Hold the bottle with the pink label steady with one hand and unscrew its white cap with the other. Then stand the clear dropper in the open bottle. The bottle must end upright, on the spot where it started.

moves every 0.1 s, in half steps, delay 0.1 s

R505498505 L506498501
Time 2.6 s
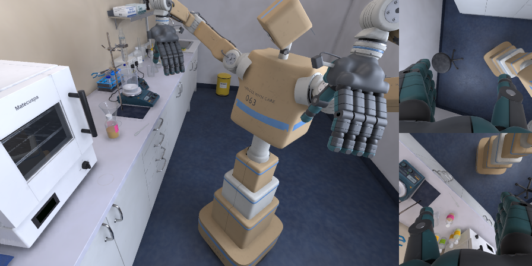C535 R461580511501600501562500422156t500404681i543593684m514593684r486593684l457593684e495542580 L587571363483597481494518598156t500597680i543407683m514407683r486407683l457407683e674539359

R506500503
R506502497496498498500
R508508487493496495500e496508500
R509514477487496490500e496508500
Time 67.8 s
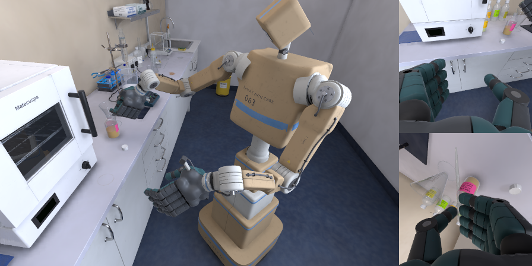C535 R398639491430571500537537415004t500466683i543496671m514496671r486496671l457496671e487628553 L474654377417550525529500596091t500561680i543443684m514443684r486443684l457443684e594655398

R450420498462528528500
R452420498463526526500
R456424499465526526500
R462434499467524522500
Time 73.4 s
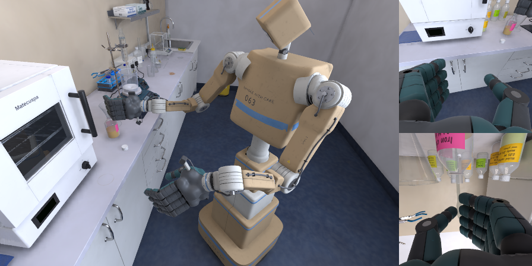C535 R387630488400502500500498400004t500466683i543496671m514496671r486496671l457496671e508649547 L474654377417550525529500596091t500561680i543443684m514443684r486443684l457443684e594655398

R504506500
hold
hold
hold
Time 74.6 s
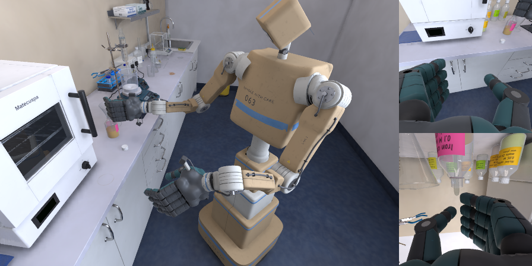C535 R387631488400502500500498400011t500463683i543500672m514500672r486500672l457500672e509650546 L474654377417550525529500596091t500561680i543443684m514443684r486443684l457443684e594655398

R523476493500502498500t500489498i500529509m500529509r500529509l500529509
R532468488500504500500t500493498i500526506m500526506r500526506l500526506
R545456475500508502500t500497498i500520503m500520503r500520503l500520503
R557448465500514502500t500500499
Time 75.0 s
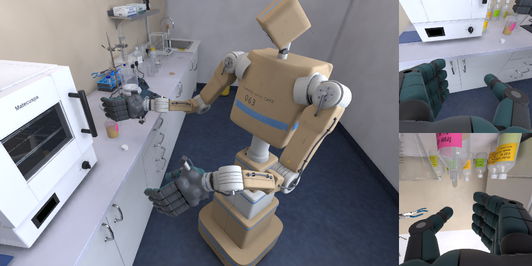C535 R392626487400503502498499400051t500455681i543532682m514532682r486532682l457532682e510651545 L474654377417550525529500596091t500561680i543443684m514443684r486443684l457443684e594655398

R560446459500518500500i500506501m500506501r500506501l500506501
R556450459500520500500
R544462467500516500500i500502500m500502500r500502500l500502500
R531474480500510500500t500501500
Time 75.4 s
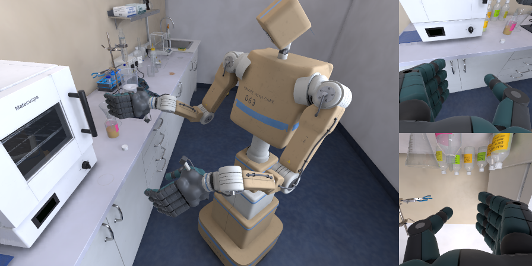C535 R404616478401503514486498401059t500455680i543540684m514540684r486540684l457540684e515657525 L474654377417550525529500596091t500561680i543443684m514443684r486443684l457443684e594655398

R515486492i500501500m500501500r500501500l500501500
hold
hold
hold
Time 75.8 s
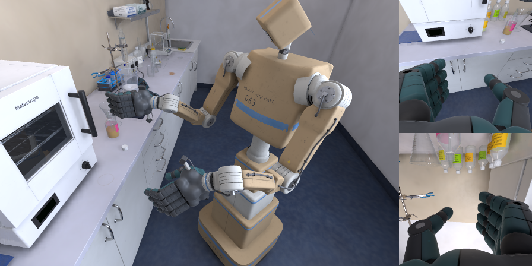C535 R406614477401504517483499401060t500455680i543541683m514541683r486541683l457541683e517658517 L474654377417550525529500596091t500561680i543443684m514443684r486443684l457443684e594655398

hold
hold
hold
hold
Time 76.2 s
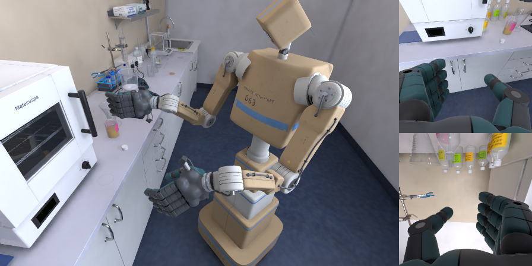C535 R406614477401503517483499401060t500455680i543541683m514541683r486541683l457541683e517658517 L474654377417550525529500596091t500561680i543443684m514443684r486443684l457443684e594655398

hold
hold
hold
hold
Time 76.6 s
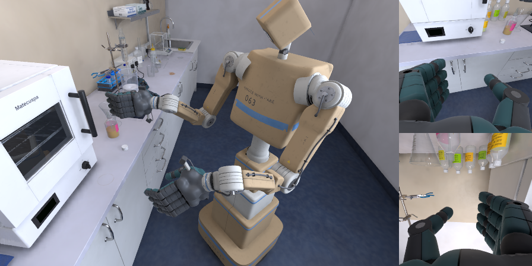C535 R406614477401504517483499401060t500455680i543541683m514541683r486541683l457541683e517658517 L474654377417550525529500596091t500561680i543443684m514443684r486443684l457443684e594655398

hold
hold
hold
hold
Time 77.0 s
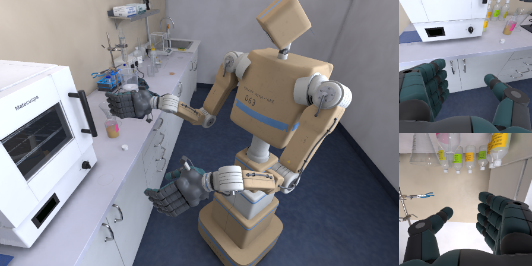C535 R406614477401504517483499401060t500455680i543541683m514541683r486541683l457541683e517658517 L474654377417550525529500596091t500561680i543443684m514443684r486443684l457443684e594655398

hold
hold
hold
hold
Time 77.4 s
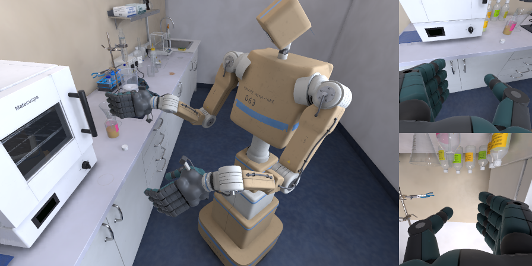C535 R406614477401504517483499401060t500455680i543541683m514541683r486541683l457541683e517658517 L474654377417550525529500596091t500561680i543443684m514443684r486443684l457443684e594655398

done
